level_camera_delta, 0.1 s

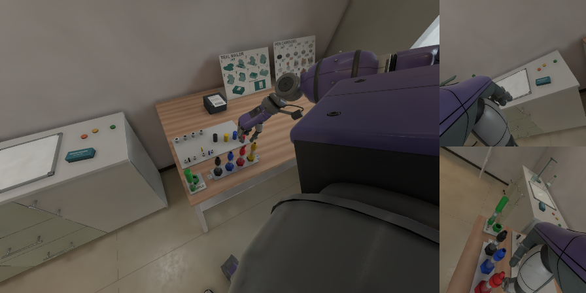R 106 415 381, 0 100 0, -99 0 -14, 10, tips 15 30 124, 15 65 125, 6 44 74, -10 40 66. L -469 134 18, 0 100 0, 71 0 -71, 96, tips 15 12 123, 21 -106 124, 4 -106 125, -13 -107 122. Base. Head -45 50. Camera 579, 0 77 64, 100 0 0

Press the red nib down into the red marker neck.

R501500497500483500495t500503500i500497500m500500499r500500500 L500500500 B500500500
